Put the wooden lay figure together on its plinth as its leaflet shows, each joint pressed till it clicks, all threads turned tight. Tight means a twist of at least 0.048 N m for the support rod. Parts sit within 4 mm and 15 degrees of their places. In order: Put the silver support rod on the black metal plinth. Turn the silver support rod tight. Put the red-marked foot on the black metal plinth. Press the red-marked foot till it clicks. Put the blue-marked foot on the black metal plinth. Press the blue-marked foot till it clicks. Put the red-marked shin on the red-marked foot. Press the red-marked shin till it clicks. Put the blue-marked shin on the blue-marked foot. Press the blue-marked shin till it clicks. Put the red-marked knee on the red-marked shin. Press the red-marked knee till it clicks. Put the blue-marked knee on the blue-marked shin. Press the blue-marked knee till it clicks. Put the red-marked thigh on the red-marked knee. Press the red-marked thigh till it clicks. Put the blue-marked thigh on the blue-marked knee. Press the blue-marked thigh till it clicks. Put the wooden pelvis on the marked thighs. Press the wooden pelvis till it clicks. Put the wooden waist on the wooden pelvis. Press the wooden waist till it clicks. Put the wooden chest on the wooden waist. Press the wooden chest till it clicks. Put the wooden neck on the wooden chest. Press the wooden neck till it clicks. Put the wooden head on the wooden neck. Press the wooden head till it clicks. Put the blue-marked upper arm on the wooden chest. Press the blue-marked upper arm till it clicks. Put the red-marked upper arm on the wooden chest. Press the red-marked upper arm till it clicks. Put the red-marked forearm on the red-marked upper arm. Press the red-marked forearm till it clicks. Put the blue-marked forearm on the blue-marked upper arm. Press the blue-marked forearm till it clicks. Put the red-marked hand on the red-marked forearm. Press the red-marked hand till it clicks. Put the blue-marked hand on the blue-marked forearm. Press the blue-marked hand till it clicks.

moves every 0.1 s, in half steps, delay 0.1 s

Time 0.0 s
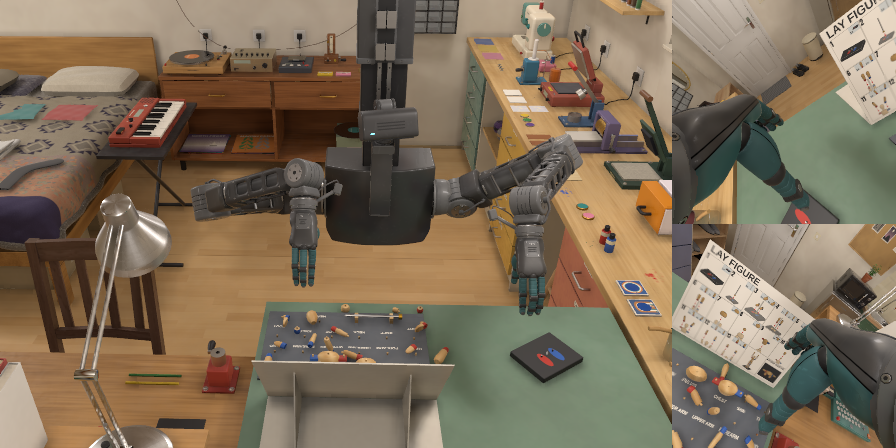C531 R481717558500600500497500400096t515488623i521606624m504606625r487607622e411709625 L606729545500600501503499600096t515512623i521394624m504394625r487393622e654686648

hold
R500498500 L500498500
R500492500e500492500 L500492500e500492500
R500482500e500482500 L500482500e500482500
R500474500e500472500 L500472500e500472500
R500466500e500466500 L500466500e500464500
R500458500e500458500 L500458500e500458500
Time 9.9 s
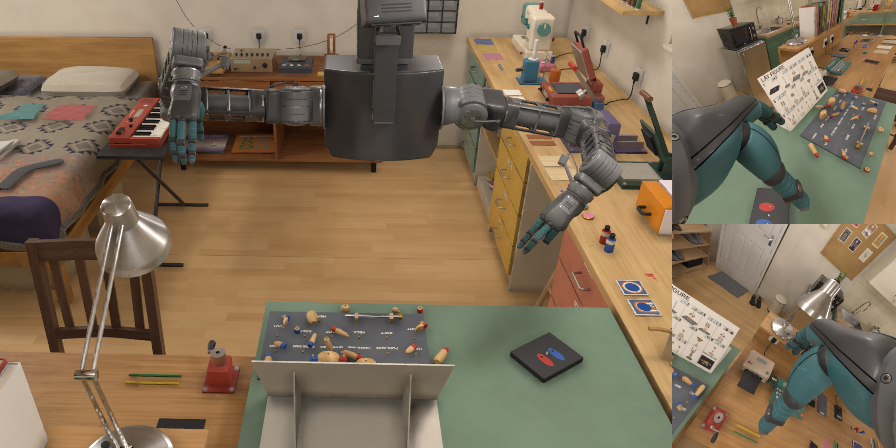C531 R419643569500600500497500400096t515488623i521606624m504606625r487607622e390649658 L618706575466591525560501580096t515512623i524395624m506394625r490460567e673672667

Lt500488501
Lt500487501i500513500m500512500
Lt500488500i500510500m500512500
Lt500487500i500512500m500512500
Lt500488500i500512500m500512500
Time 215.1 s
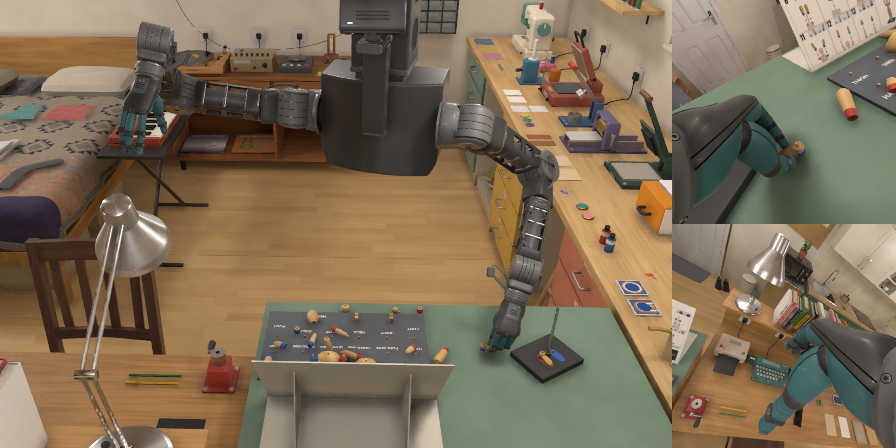C531 R392643579500600500472500404096t515488623i521606624m504606625r487607622e387649673 L601786567474596505521501598004t515467624i516439625m507456568r490459561e647705666

L500472500t500496499i500504499
hold
hold
L500500500
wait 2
L501494498504502497500
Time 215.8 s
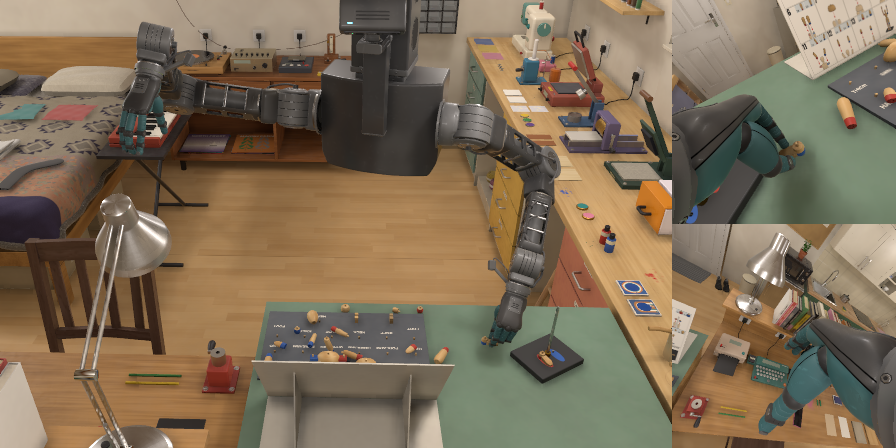C531 R392643579500600500472500404096t515488623i521606624m504606625r487607622e387649673 L601782567474596505521501598004t515467624i515439625m507456567r490459560e647703667

L503488499509506496500
L505474498515514492500
L509464500520520488500
L513456498524524486500
L515454497525524484500e537470440
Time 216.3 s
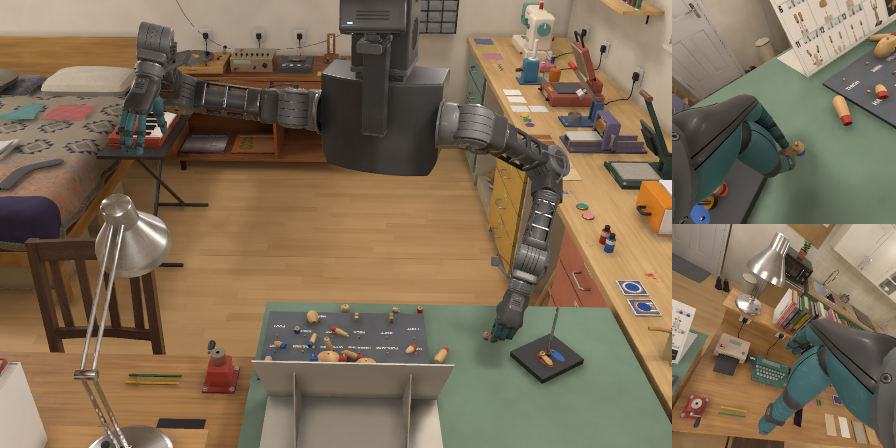C531 R392643579500600500472500404096t515488623i521606624m504606625r487607622e387649673 L602777568482597518531488594004t515467624i515439625m507456567r490459560e655697658

L520450493523528483500e523484444
L525448488520530484500e521482443
L535446478517532484500
L545450467516532488500
L555460453512534491500
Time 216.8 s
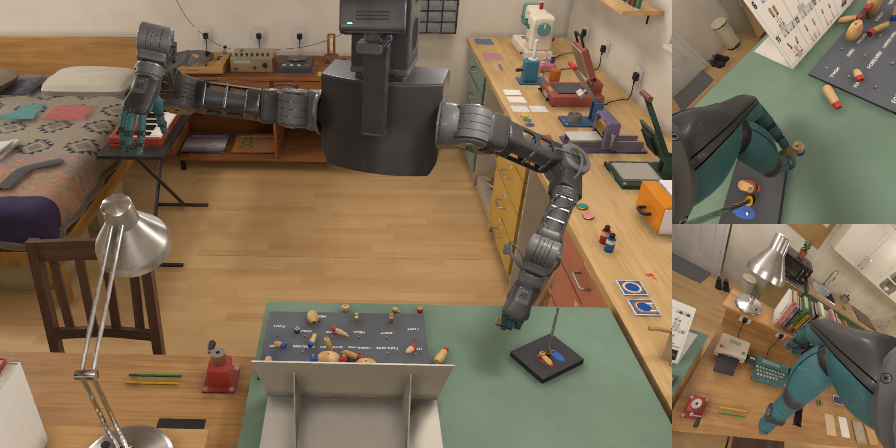C531 R392643579500600500472500404096t515488623i521606624m504606625r487607622e387649673 L610764565503593537550467580004t515467624i515439625m507456567r490459560e662690642

L565474442506536494500
L575494436500536500500
L581516439497534510500
L582540449493530517500t501495499i501505499m500500501
L581558464489526521500t501494499
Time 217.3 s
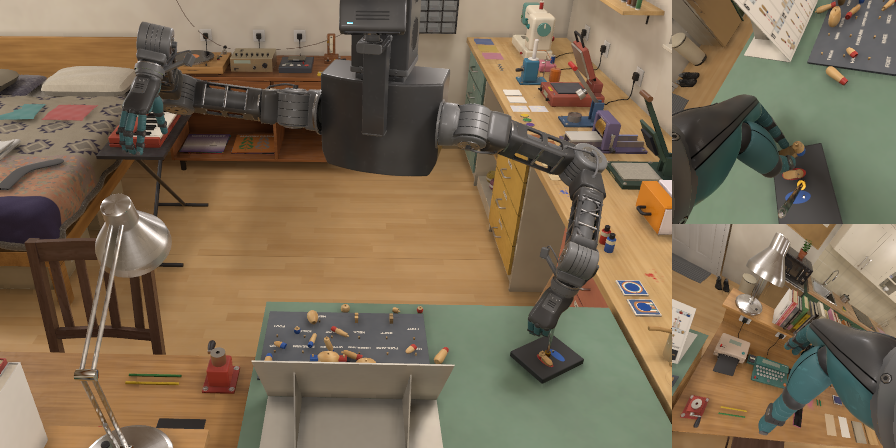C531 R392643579500600500472500404096t515488623i521606624m504606625r487607622e387649673 L628762550513592536572466561004t515467624i515439625m507456567r490459560e663686628

L572570493487522527500t501493498i501506498m500500499
L560572519487518529500t501493498i501508498r500499499
L542566543488512530500t501493498m500499498r500499498
L528554554490508527500m500499498e483540536
L516536545491506520500t501494498i501506498e488524530
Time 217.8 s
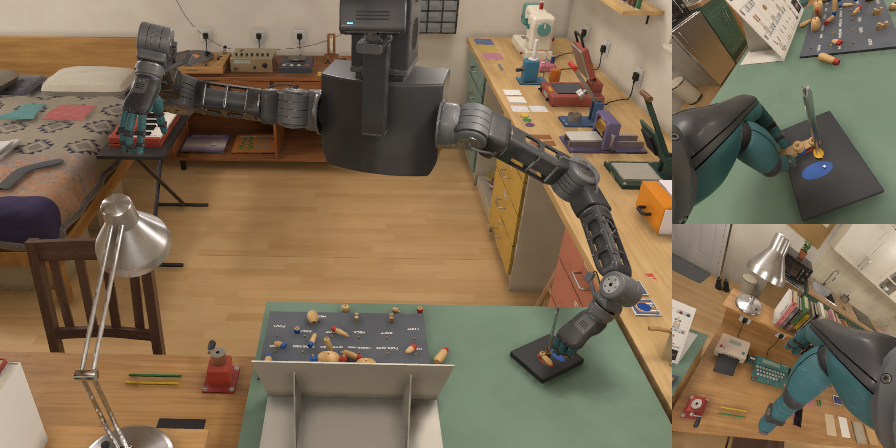C531 R392643579500600500472500404096t515488623i521606624m504606625r487607622e387649673 L642778552494596526585492551004t516466624i516439626m507456566r490458559e658698632

L511520531495504513500t500496499i500504499
L503508515m500501501r500501501
L501504507m500501502r500501502
hold
hold
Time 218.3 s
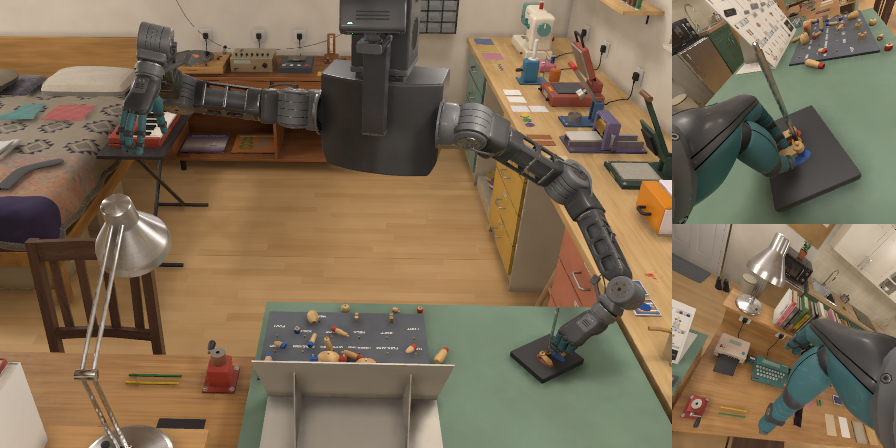C531 R392643579500600500472500404096t515488623i521606624m504606625r487607622e387649673 L644782558487596523587500549004t516467624i515439626m507456566r490459559e657700635

hold
L500500500499500502500
L499504502495498504500
L501506503494498506500
L501508503495498504500
L501506498
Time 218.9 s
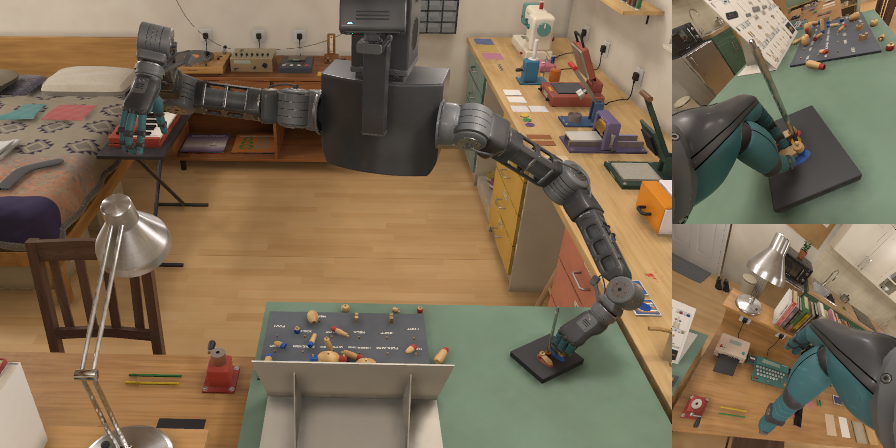C531 R392643579500600500472500404096t515488623i521606624m504606625r487607622e387649673 L644783559484597520586504550004t516467624i515439626m507456567r490459560e656701636

L500510500
L500512500
L499512502
L500510500
hold
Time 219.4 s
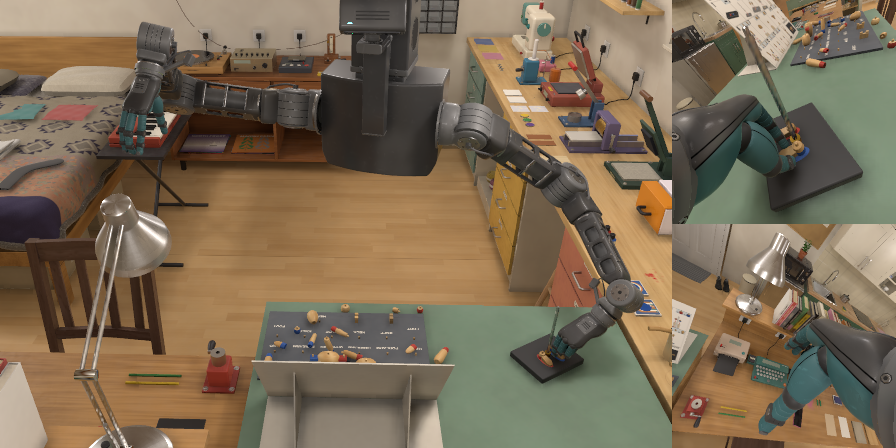C531 R392643579500600500472500404096t515488623i521606624m504606625r487607622e387649673 L644785558484597520586504550004t515467624i515439626m507456567r490459560e656703635

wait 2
Lt500497499i500503499m500500501
Lt500499500i500501500m500500501
Lt500502500i500498500m500500499
Lt500504500i500496500m500500499
Lt500505500i500495500
hold
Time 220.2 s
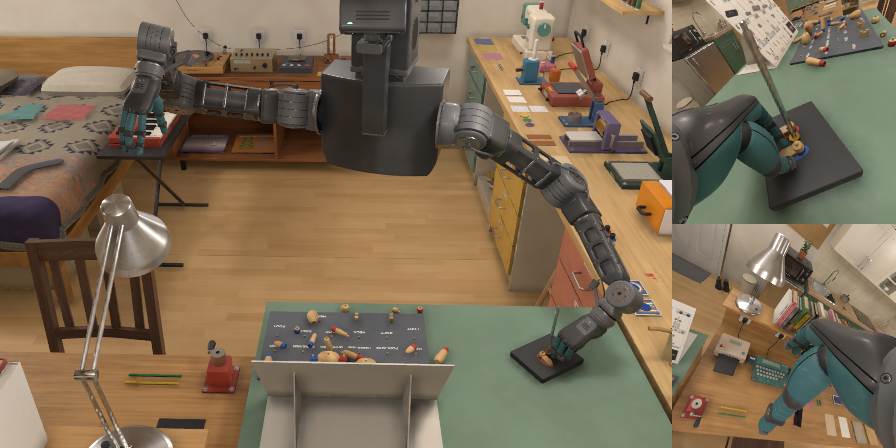C531 R392643579500600500472500404096t515488623i521606624m504606625r487607622e387649673 L644786558484597520586504550008t515469624i515436626m507456567r490459560e655703635

hold
hold
L500496500
L502486501499496502500t500501500
L504474505497490505500m500500502r500500502
L506468515494482511500i500501500m500500505r500501504
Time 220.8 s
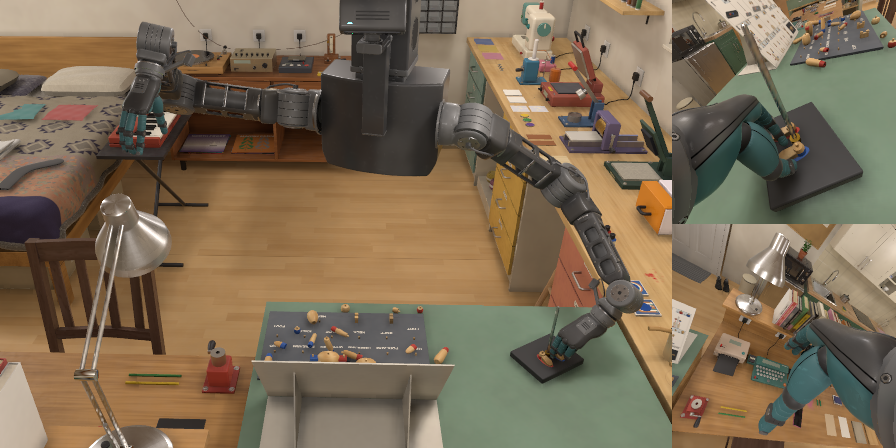C531 R392643579500600500472500404096t515488623i521606624m504606625r487607622e387649673 L644784558483597519585505552012t515472624i515433626m507456567r490459560e656702637

L506470526490474515500r500501504
L506480535489468517500m499500505r500501504
L507490538487468516500m499500502
L505498528489476512500m499500502
L504504518493484508500m500500502
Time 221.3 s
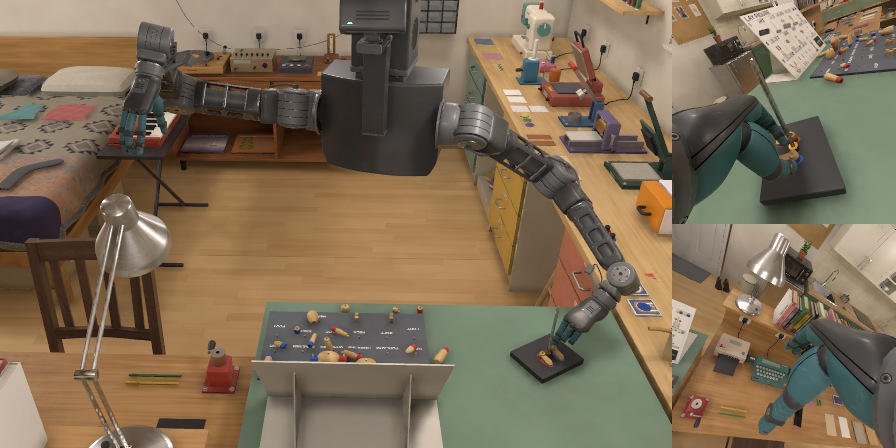C531 R392643579500600500472500404096t515488623i521606624m504606625r487607622e387649673 L645778565468595504569520569012t515472624i515434626m506457573r490460565e651705655

hold
hold
hold
hold
hold
L500504500
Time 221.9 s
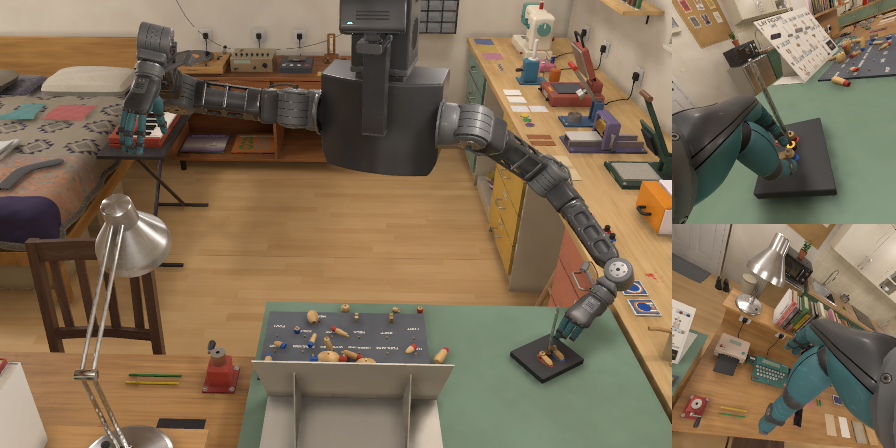C531 R392643579500600500472500404096t515488623i521606624m504606625r487607622e387649673 L645779566466594501566523572012t515472624i515434626m506457574r490460566e650706656

L500508500
L498512499
L498510499500498500500
L500508500
L500508500
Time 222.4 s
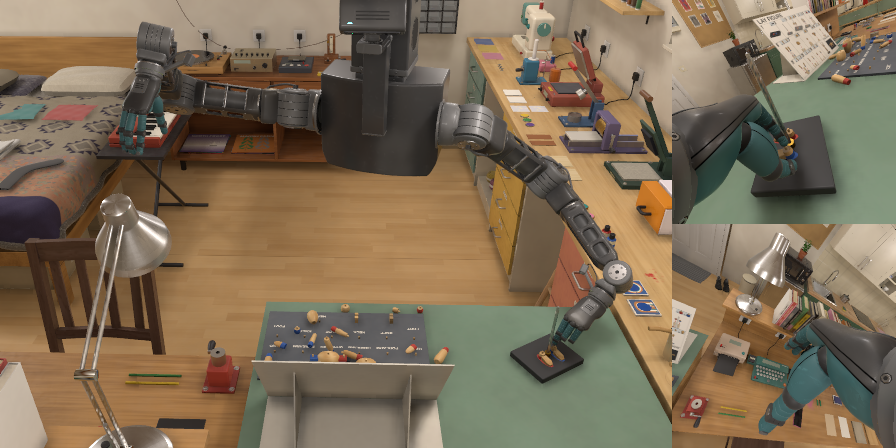C531 R392643579500600500472500404096t515488623i521606624m504606625r487607622e387649673 L645781566466594501565523572012t515472624i515434626m506457574r490460566e649707656

L500510500
L498512499e501500494
L500516500i499500499e502500492
L499520502
R500500500 L498522504
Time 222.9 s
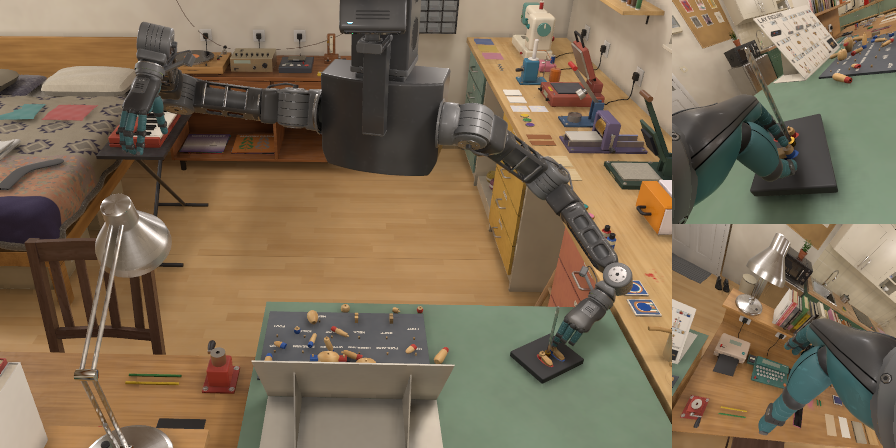C531 R392643579500600500472500404096t515488623i521606624m504606625r487607622e387649674 L645782565465594500565524572011t515472624i516435625m506457574r490460566e649707654

L498524504
L499500502500500500500i498499501
L500500504501500498500i498498502
hold
Li499499501
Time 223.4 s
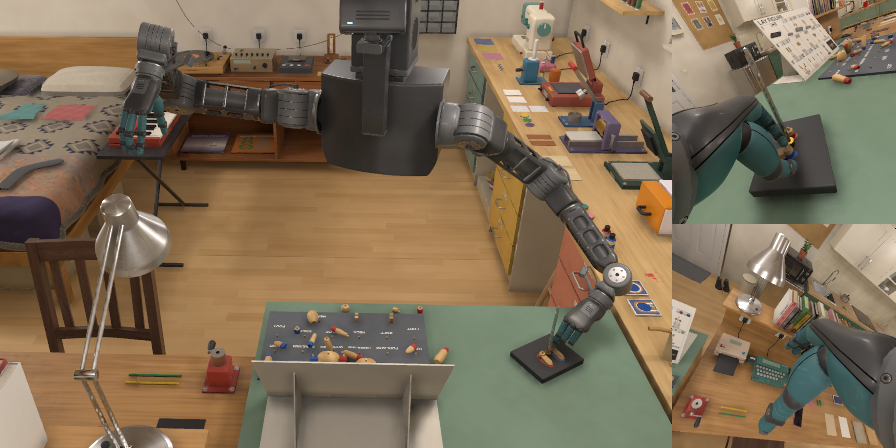C531 R392643579500600500472500404096t515488623i521606624m504606625r487607622e387649673 L645782565465594500565525572012t515472624i515435625m506457574r490460566e649707655

Li499498501
hold
L500502500503500499500t500504500i499493500
L500492491i499492500
L498478474t500504500i499492500
L486458447501500498500i500497500
L469446431i501501500
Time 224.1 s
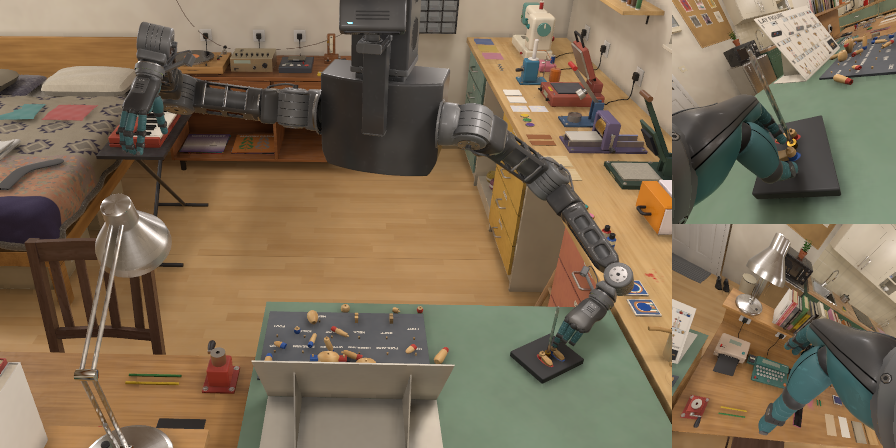C531 R392643579500600500472500404096t515488623i521606624m504606625r487607622e387649673 L645779562465594501565523572019t515476624i514427626m506457574r490460566e651706652

L444440427i501503500e517484468
L427442433e517484473
L413442437e514484474
L408444443e513486471
L403444448
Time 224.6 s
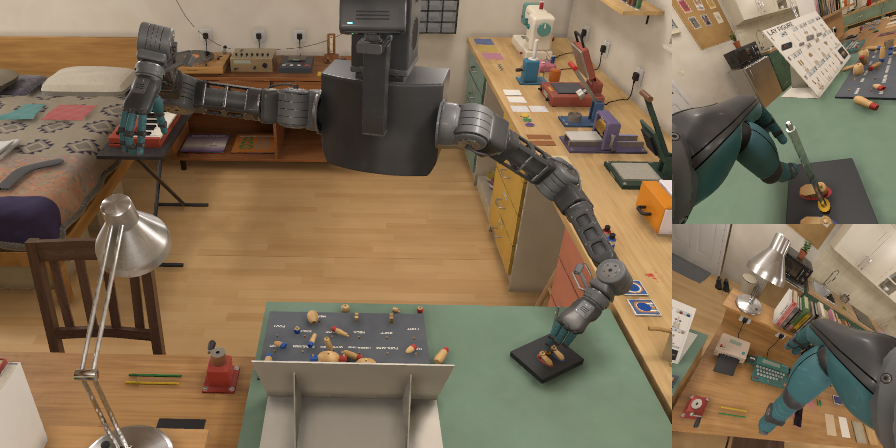C531 R392642579500600500472500404096t515488623i521606624m504606625r487607622e387649673 L628765545466594502566522572019t515477624i515429626m506457574r490460566e655702644

L401448451
L400450453500502500500
L398450454503504499500
L397450456504510497500e514466419
L396452457506514497500e512460406
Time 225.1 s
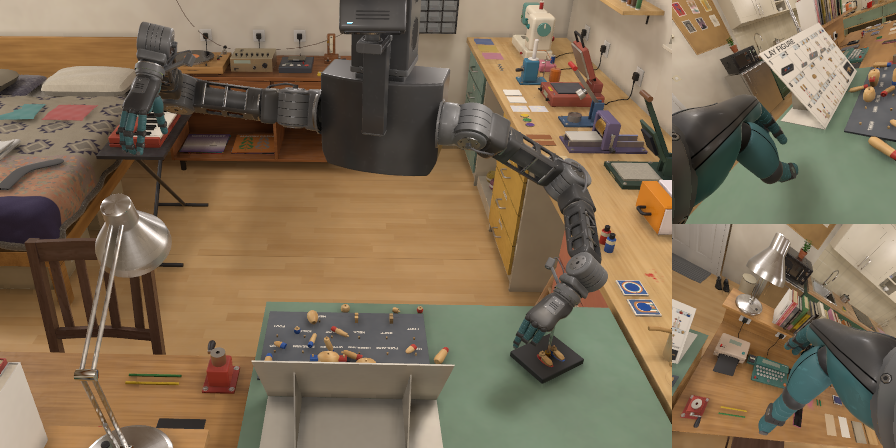C531 R392643579500600500472500404096t515488623i521606624m504606625r487607622e387649673 L603752533467594504567521571019t515477624i515429626m506457574r490460566e658697629

L403456461506514497500
L408460464506512497500
L412460466507512495500e469514422
L409460467507514495500e446550428
L400462466507514495500e431558422
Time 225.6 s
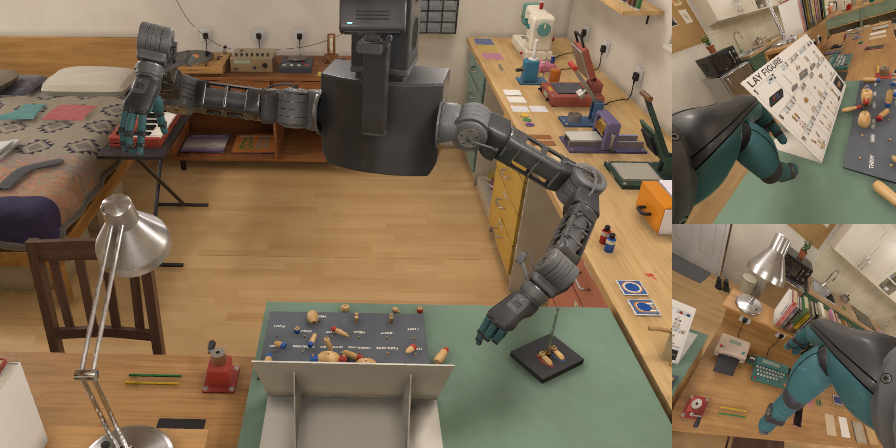C531 R392643579500600500472500404096t515488623i521606624m504606625r487607622e387649673 L579741524472595514576513564019t515477624i515429626m506457574r490460566e653696608

L395460464507516495500
L393460463507516495500
L392462464507516495500
L399470468506514494500
L411476472506512494500
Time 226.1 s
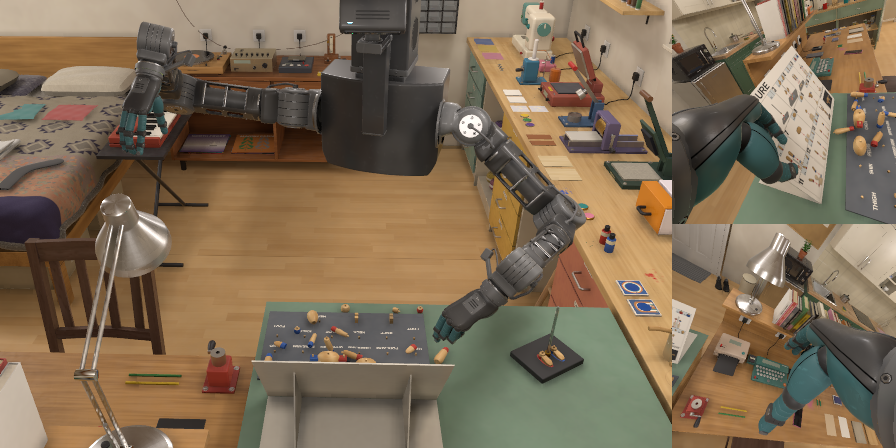C531 R392643579500600500472500404096t515488623i521606624m504606625r487607622e387649673 L553732516479595524585505553019t515477624i515429626m506457574r490460566e632704586

L428488477505510496500
L451496485502506496500
L473502492501504498500
hold
hold
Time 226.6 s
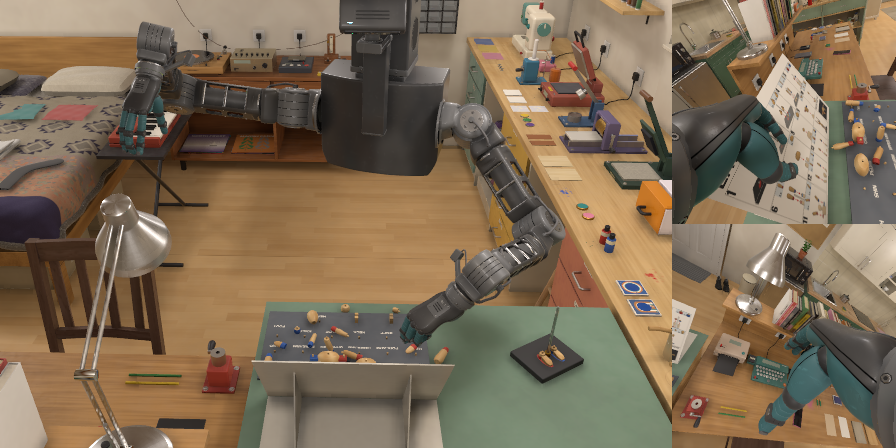C531 R392643579500600500472500404096t515488623i521606624m504606625r487607622e387649673 L539730512484595528588501547019t515477624i515429626m506457574r490460566e621704578

hold
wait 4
L501502498
hold
hold
hold
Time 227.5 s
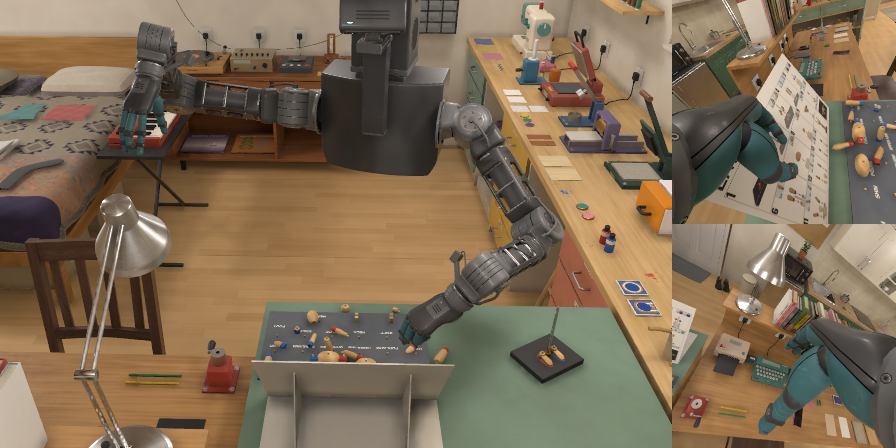C531 R392643579500600500472500404096t515488623i521606624m504606625r487607622e387649673 L539730512484595528588501547019t515477624i515429626m506457574r490460566e621704578

B498499496
B491497484
B480495466
B470492449
B464489438
L499500502 B464487435
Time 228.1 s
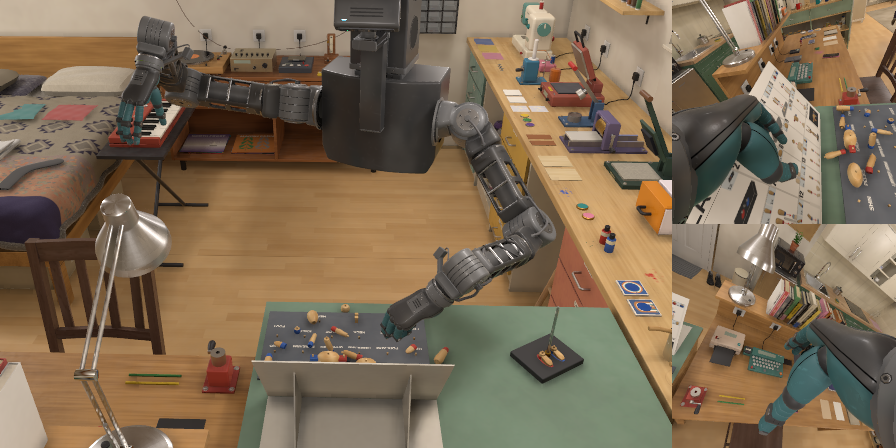C531 R384643603500600500462500408096t515488623i521606624m504606625r487607622e390649703 L524730520487595529593501538019t515477624i515429626m506457574r490460566e610704578

B468487441
B475489454
B485492472
hold
hold
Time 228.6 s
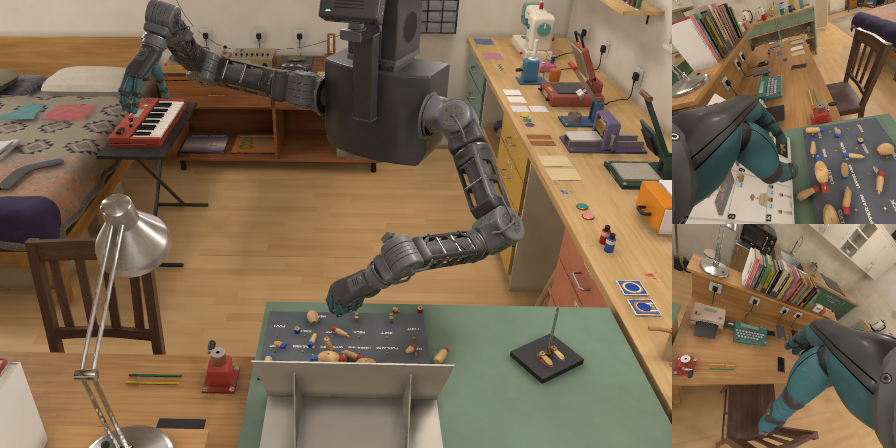C531 R375643642500600500447500415096t515488623i521606624m504606625r487607622e396649734 L500731538492595531598501522019t515477624i515429626m506457574r490460566e596704580

hold
hold
hold
hold
L501510498
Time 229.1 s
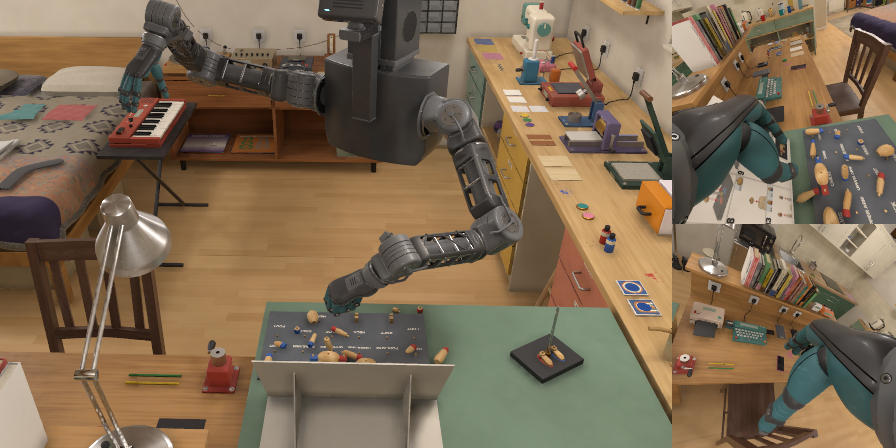C531 R376643641500600500448500415096t515488623i521606624m504606625r487607622e395649733 L500730537492595531597501522019t515477624i515429626m506457574r490460566e597704579

L503524495
L503554495500498500500
L502580496
L500602500
L498608499498500499500
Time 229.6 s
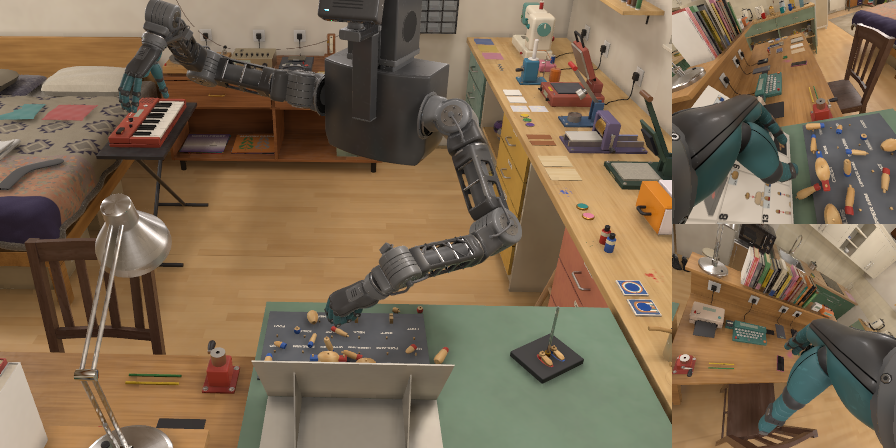C531 R376643641500600500448500415096t515488623i521606624m504606625r487607622e395649733 L501743536492595531597501523019t515477624i515429626m506457574r490460566e596708582

L498610499
L500610500
L501608498
L500604500500500500500
L498590499
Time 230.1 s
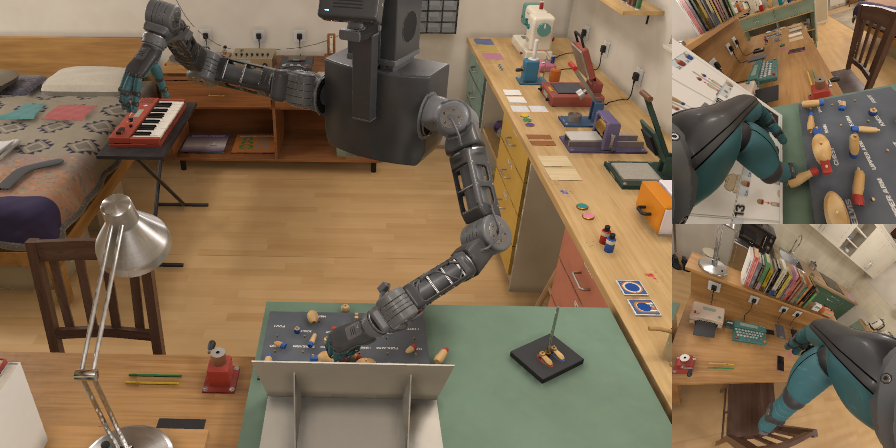C531 R376643641500600500448500415096t515488623i521606624m504606625r487607622e395649733 L500770536492595531597501523019t515477624i515429626m506457574r490460566e590715587

L500576500
L500554500
L500534500
L500514500
L500504500
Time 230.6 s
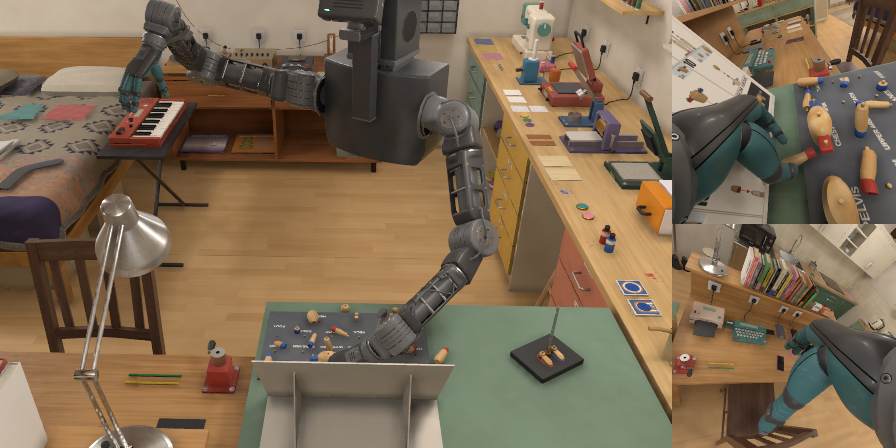C531 R375643641500600500448500415096t515488623i521606624m504606625r487607622e395649733 L500785536492595531597501523019t515477624i515429626m506457574r490460566e585718589

hold
hold
L500502500
L502506501
L501510503500498500500
L503512504
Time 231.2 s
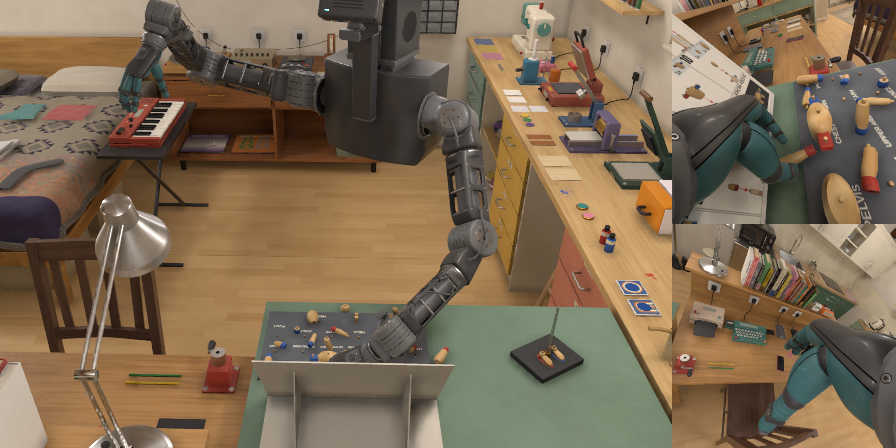C531 R375643641500600500448500415096t515488623i521606624m504606625r487607622e395649733 L500786536492595530597501523019t515477624i515429626m506457574r490460566e585718589

L503512504
L503512504
L501512503
L501510503498498499500
hold
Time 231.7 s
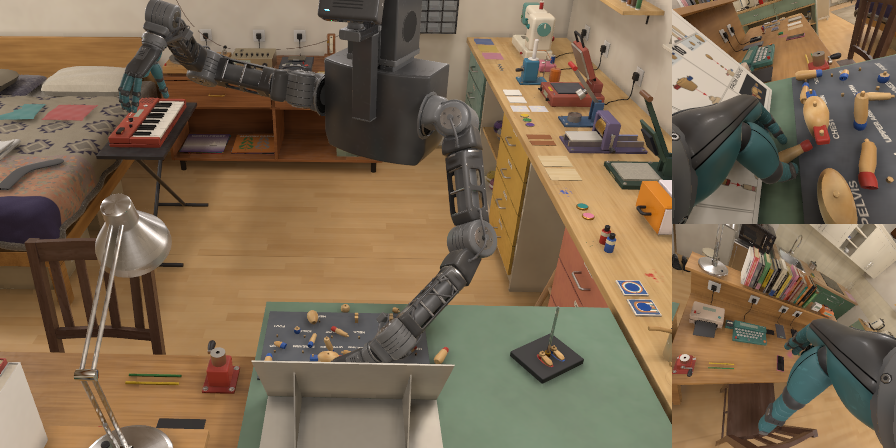C531 R375643641500600500448500415096t515488623i521606624m504606625r487607622e395649733 L501789537492595530597501524019t515477624i515429626m506457574r490460566e585719590

L502502501500500500500
hold
hold
Lt500499500i500503499
Lt500495500i500507500
Li500506500
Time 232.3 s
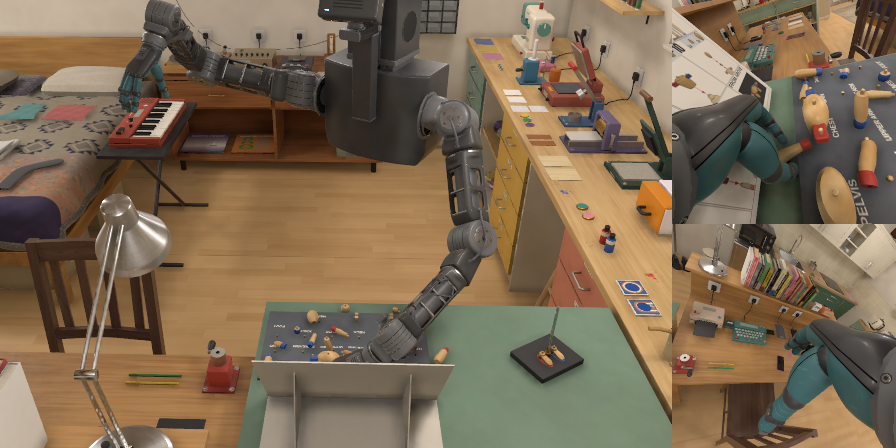C531 R375643641500600500448500415096t515488623i521606624m504606625r487607622e395649733 L501790537492595530597501525018t515477624i515431625m506457574r490460566e585719590

Li500505500
Lt500496500i500506500
Lt500496500i500506500
Lt500496500i501506500
Lt500496500i501507500
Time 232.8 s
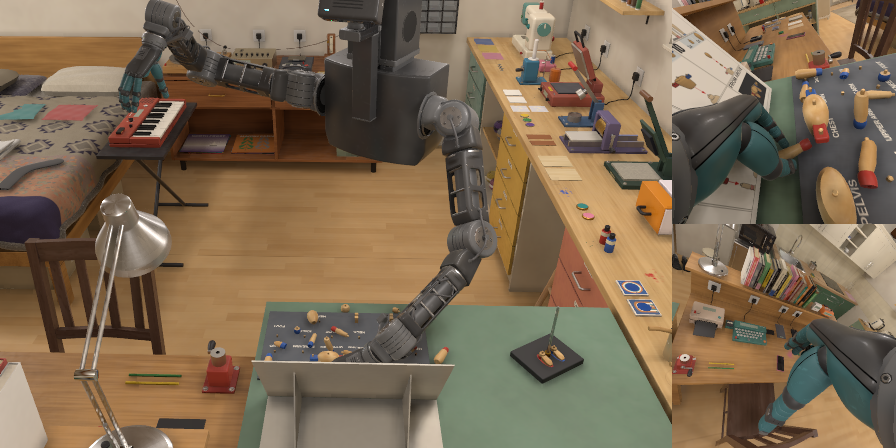C531 R375643641500600500448500415096t515488623i521606624m504606625r487607622e395649733 L501790537492595530597501524007t515470624i515440626m506457574r490460566e585719590

Lt500498499i501505498
Lt500493498i501508497m500500497r500499498
Lr500500497
L500498500t501490498i501507498m500500497
L500492500m500500497r500500497
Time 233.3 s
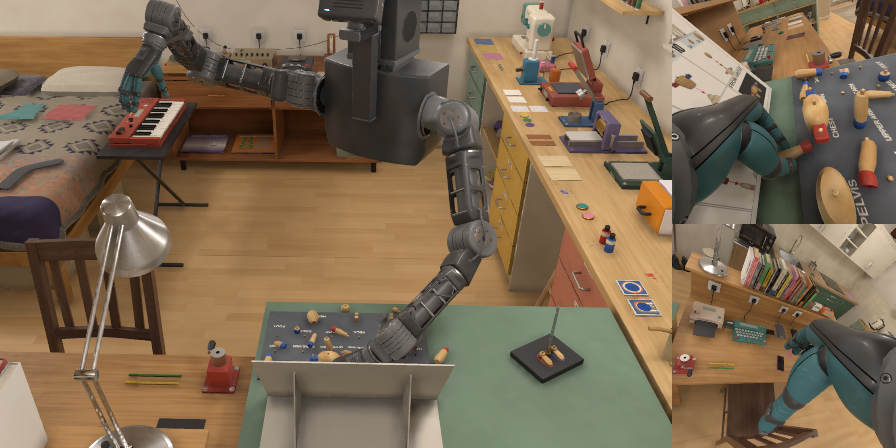C531 R375643641500600500448500415096t515488623i521606624m504606625r487607622e395649733 L501790537492595530597501525005t515470624i516443625m506457572r490460563e585719590

L500480500m500500497r500500497
L500468500t501492498i501508498m500500497
L500462500m500500497r500499497
L500464500
L502476501m500500497r500499498
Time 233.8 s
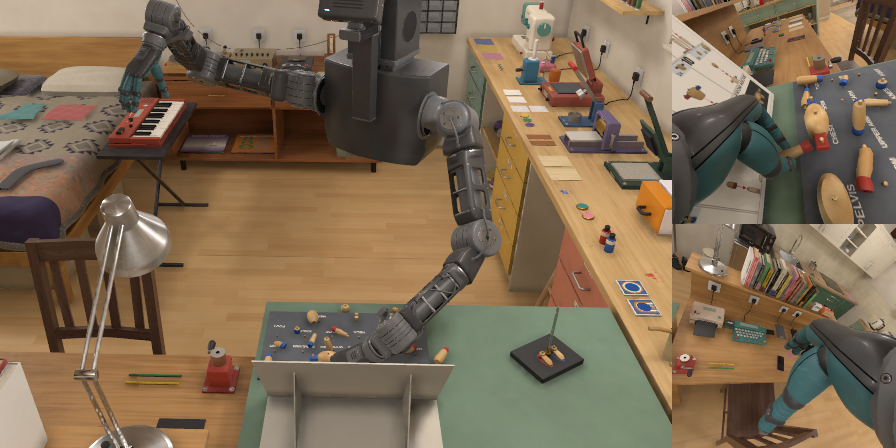C531 R375643641500600500448500415096t515488623i521606624m504606625r487607622e395649733 L501783537492595530597501524004t515469624i516442626m506456568r490459559e589718590

hold
hold
hold
hold
hold
L504486500495496497500
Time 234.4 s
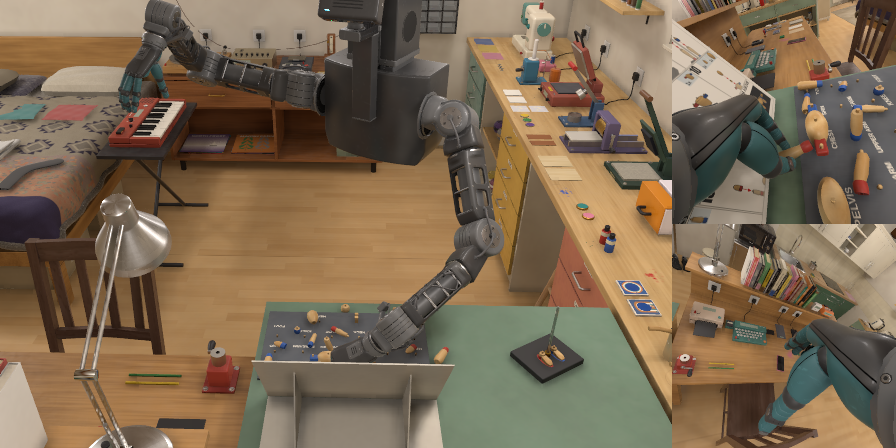C531 R375643641500600500448500415096t515488623i521606624m504606625r487607622e395649733 L501781538492595530597501524004t515469624i516442626m506456565r490459558e589718590

L514472503488492496500e546492502
L537458507479486493500
L558452511473482492500
L573454517469480490500
L581464519468478487500
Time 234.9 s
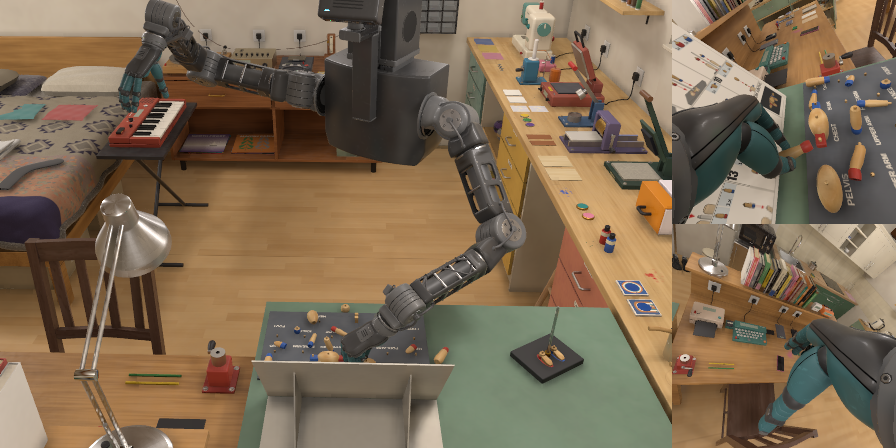C531 R375643641500600500448500415096t515488623i521606624m504606625r487607622e395649733 L512771539495599511593501536004t515469624i516442626m506456565r490459558e609714593

L585474519469478486500
L588480518469478486500
L590484519470480484500
L590488519471480482500
L588490518471478482500e560470544
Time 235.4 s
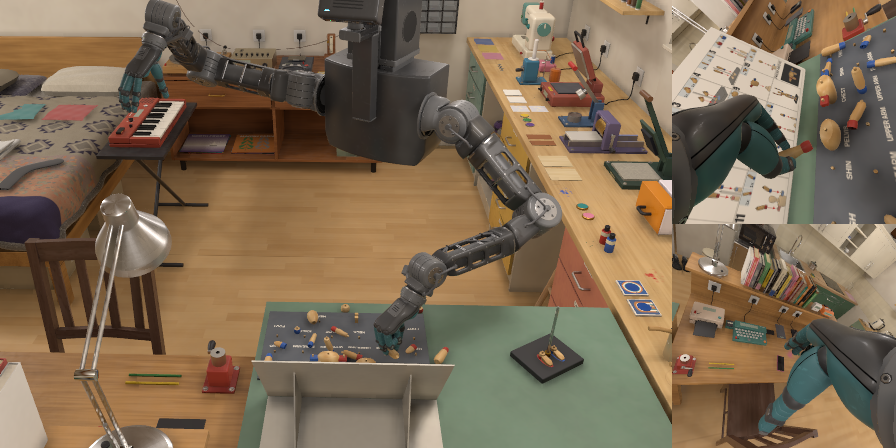C531 R375643641500600500448500415096t515488623i521606624m504606625r487607622e395649733 L535766543509598485585501553004t515469624i516442626m506456565r490459558e631704602

L588494518472478480500
L590496519473478479500
L589498516471478478500
L589500516472478476500
L589502516475478475500
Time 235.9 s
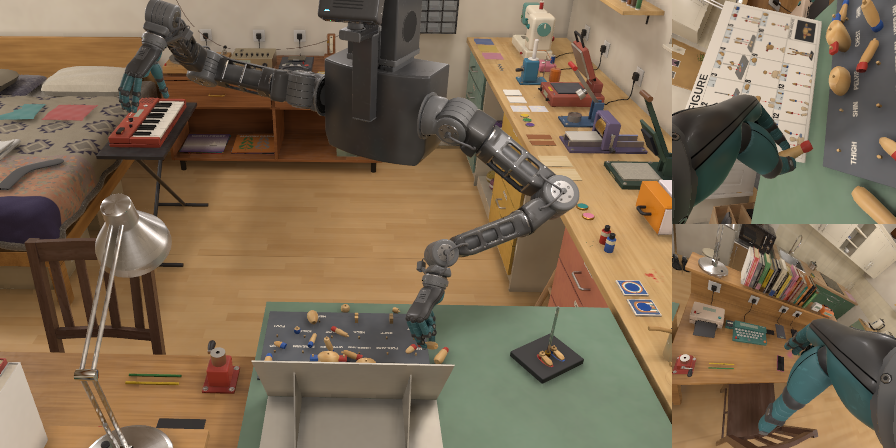C531 R375643641500600500448500415096t515488623i521606624m504606625r487607622e395649733 L558765547530589465574501568004t515469624i516442626m506456565r490459558e643697613

L589502516476478473500
L589506516476478473500
L589508516477478472500
L589508516479476472500
L587508515479476471500
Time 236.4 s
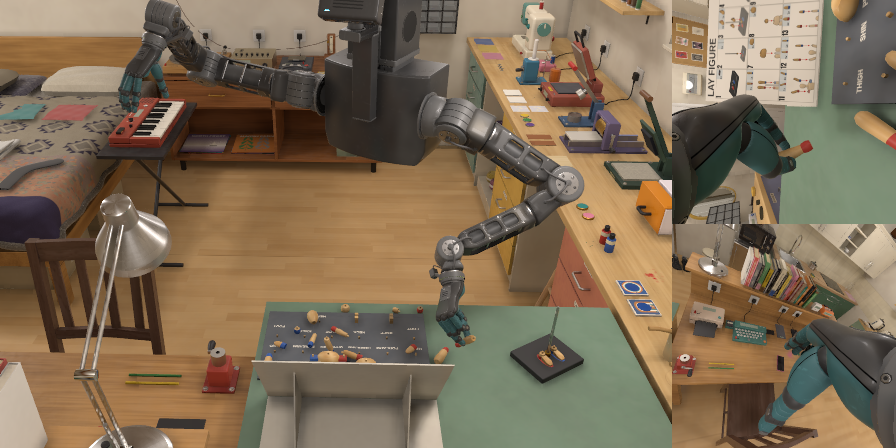C531 R375643641500600500448500415096t515488623i521606624m504606625r487607622e395649733 L581765550556571457560502580004t515469624i516442626m506456565r490459558e647695621

L588512514480478469500
L588514514483478468500t502492498m500499499r500499499e501506519
L590514515483478468500
L588514514483478468500
L587518515485478469500
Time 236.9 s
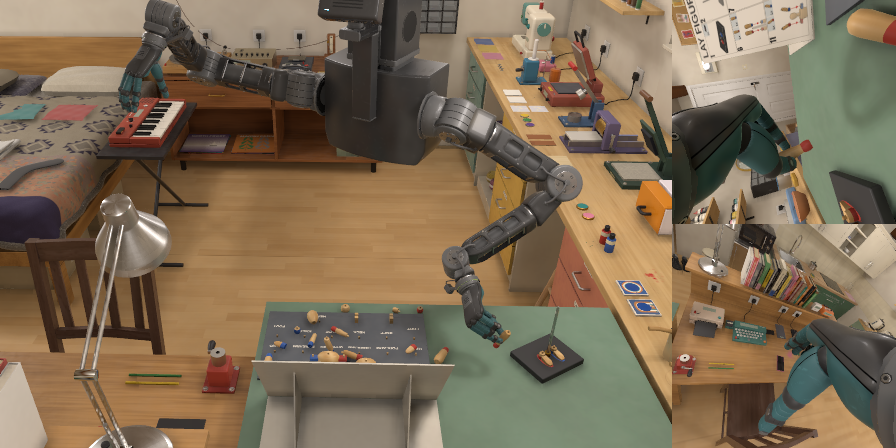C531 R376643641500600500448500415096t515488623i521606624m504606625r487607622e395649733 L605767554580546461544501590005t516469625i516442626m506455565r490458557e648697627

L586518513486478467500
L586522513488478468500
L578524511489478469500
L569526510492480473500
L549524506494486478500
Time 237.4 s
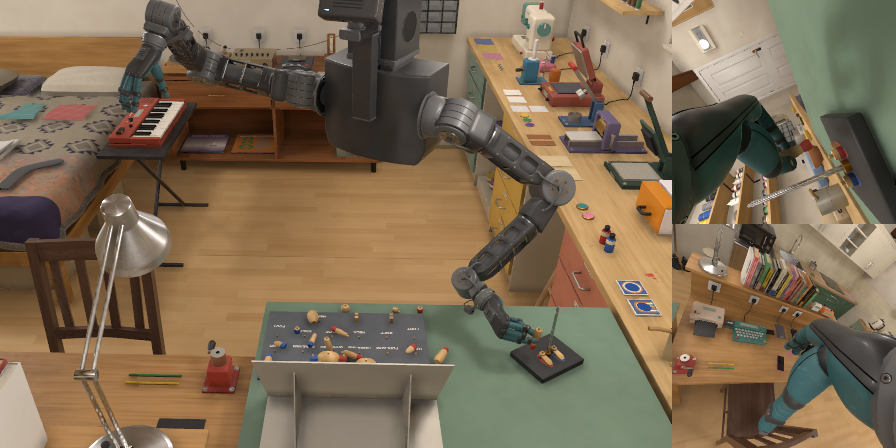C531 R375643641500600500448500415096t515488623i521606624m504606625r487607622e395649733 L626772557595519474526502596005t516469625i516442626m506455565r490458557e645704631

L530520503497492485500
L513512500
hold
hold
hold
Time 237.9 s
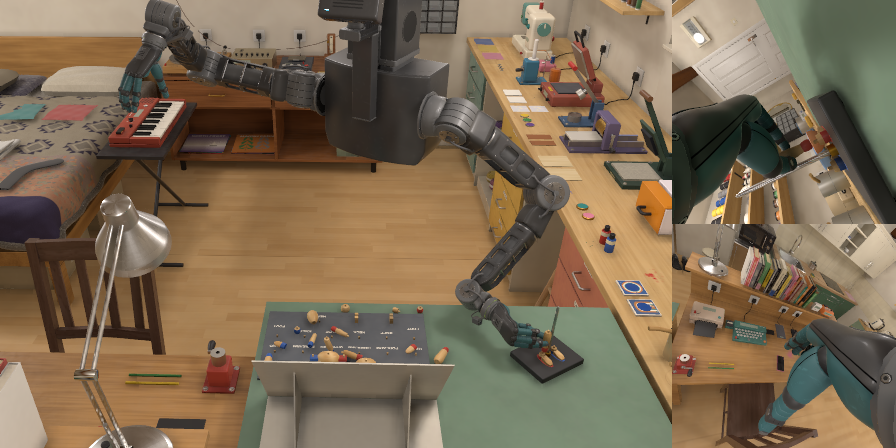C531 R375643641500600500448500415096t515488623i521606624m504606625r487607622e395649733 L630774557597512477523501597005t516469625i516442626m506455565r490458557e643706632

hold
L496500503505500498500
L495502504508500498500
L496502503506500497500
hold
L498504499
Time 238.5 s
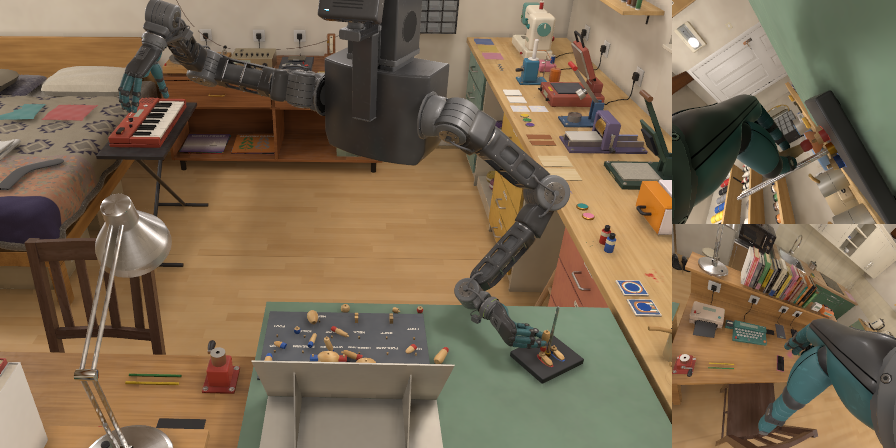C531 R375643641500600500448500415096t515488623i521606624m504606625r487607622e395649733 L630775558597511477523497597005t516469625i516442626m506455565r490458557e643706632

L500510500
L500512500
L500510500e497504494
L500506500
hold
